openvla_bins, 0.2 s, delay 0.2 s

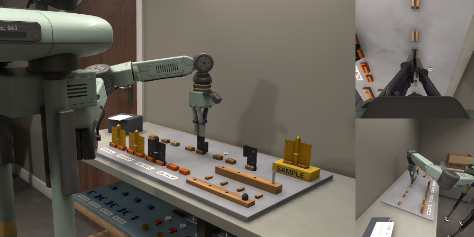R 84 46 1362, -1 98 21, 73 -13 67, 2. Base. Camera 425, 2 -98 -21

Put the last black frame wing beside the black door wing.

123 125 117 128 128 128 0 128 128 128
